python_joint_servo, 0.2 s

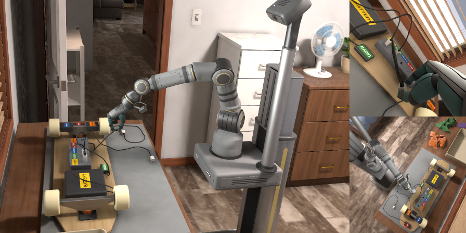R joints -50 24 -62 101 33 33 -27, 552 -23 140, -2 -12 -99, 100 -1 -2, 5, tips 12 25 104, 13 47 106, 6 38 52. Torso joints 461. Base. Camera 768 1495 842, -27 -88 -38, -96 26 8
arm.servo_j([-0.869, 0.419, -1.084, 1.769, 0.568, 0.571, -0.474])
arm.gripper.move(0.005)
arm.move_thumb(0.012, 0.025, 0.104)
arm.move_index(0.013, 0.047, 0.106)
arm.move_middle(0.006, 0.038, 0.052)
torso.move(0.461)
base.move(0.000, 0.000, 0.000)

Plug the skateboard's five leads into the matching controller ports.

arm.servo_j([-0.351, 0.585, -0.773, 1.407, 0.986, 0.859, -0.646])
arm.gripper.move(0.000)
arm.move_thumb(0.015, 0.042, 0.098)
arm.move_index(0.017, 0.029, 0.098)
